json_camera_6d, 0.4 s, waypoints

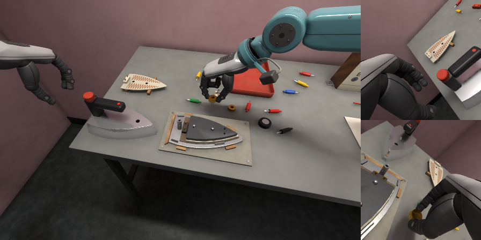R 94 -66 487, 1 64 77, -91 -32 27, 7, tips 15 32 124, 15 63 125, 7 44 63. L -285 -67 399, 0 63 77, -25 75 -61, 38, tips 15 -20 125, 24 -73 126, 7 -74 126. Base. Camera 1204, 0 -63 -77
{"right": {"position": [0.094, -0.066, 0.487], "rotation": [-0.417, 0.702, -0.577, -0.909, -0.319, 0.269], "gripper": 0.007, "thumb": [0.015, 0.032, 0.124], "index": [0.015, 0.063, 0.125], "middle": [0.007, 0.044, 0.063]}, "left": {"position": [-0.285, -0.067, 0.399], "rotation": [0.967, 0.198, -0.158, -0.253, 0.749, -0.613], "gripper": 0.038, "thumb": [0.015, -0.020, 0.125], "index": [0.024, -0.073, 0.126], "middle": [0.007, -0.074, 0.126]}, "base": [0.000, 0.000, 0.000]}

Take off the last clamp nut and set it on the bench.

{"right": {"position": [0.113, -0.060, 0.536], "rotation": [-0.773, 0.490, -0.402, -0.634, -0.598, 0.489], "gripper": 0.000, "thumb": [0.016, 0.047, 0.119], "index": [0.017, 0.048, 0.120], "middle": [0.007, 0.044, 0.063]}, "left": {"position": [-0.285, -0.067, 0.399], "rotation": [0.967, 0.198, -0.158, -0.253, 0.748, -0.613], "gripper": 0.038, "thumb": [0.015, -0.020, 0.125], "index": [0.024, -0.073, 0.126], "middle": [0.008, -0.074, 0.126]}, "base": [0.000, 0.000, 0.000]}
